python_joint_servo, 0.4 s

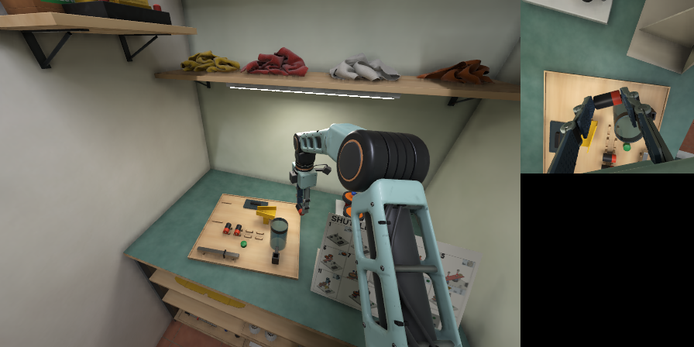R joints -16 44 8 71 -12 64 86, 609 196 211, 5 -8 -100, -86 -51 0, 49. Torso joints 400. Base. Camera 4 165 755, 78 28 -56, 33 -94 0
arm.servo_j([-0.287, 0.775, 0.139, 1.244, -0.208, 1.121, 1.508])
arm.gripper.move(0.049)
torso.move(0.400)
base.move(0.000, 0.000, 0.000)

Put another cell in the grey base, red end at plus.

arm.servo_j([-0.125, 0.734, 0.157, 1.320, -0.286, 1.019, 1.116])
arm.gripper.move(0.039)
